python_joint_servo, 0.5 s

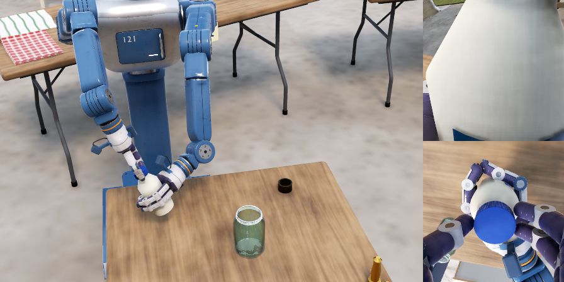R joints 124 -11 62 32 -53 164, 693 -48 195, 13 35 -93, -98 -11 -18, 39, tips 0 -28 146, 12 28 146, -12 28 146. L joints 102 -11 67 121 -53 -77, 729 -51 103, 53 -79 -30, -84 -45 -29, 0, tips 0 11 141, 12 -2 142, -12 -1 142. Torso joints 695. Camera 2015 -6 1149, -83 10 -55, 15 99 -4
right.servo_j([2.168, -0.193, 1.089, 0.554, -0.927, 2.863])
right.gripper.move(0.039)
right.move_thumb(0.000, -0.028, 0.146)
right.move_index(0.012, 0.028, 0.146)
right.move_middle(-0.012, 0.028, 0.146)
left.servo_j([1.774, -0.192, 1.177, 2.106, -0.931, -1.347])
left.gripper.move(0.000)
left.move_thumb(0.000, 0.011, 0.141)
left.move_index(0.012, -0.002, 0.142)
left.move_middle(-0.012, -0.001, 0.142)
torso.move(0.695)

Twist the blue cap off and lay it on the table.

right.servo_j([2.169, -0.193, 1.091, 0.555, -0.926, 2.862])
right.gripper.move(0.019)
right.move_thumb(0.000, -0.016, 0.143)
right.move_index(0.012, 0.019, 0.145)
right.move_middle(-0.012, 0.020, 0.146)
left.servo_j([1.778, -0.193, 1.181, 2.105, -0.929, -1.346])
left.move_thumb(0.000, -0.005, 0.134)
left.move_index(0.012, 0.008, 0.138)
left.move_middle(-0.012, 0.008, 0.138)
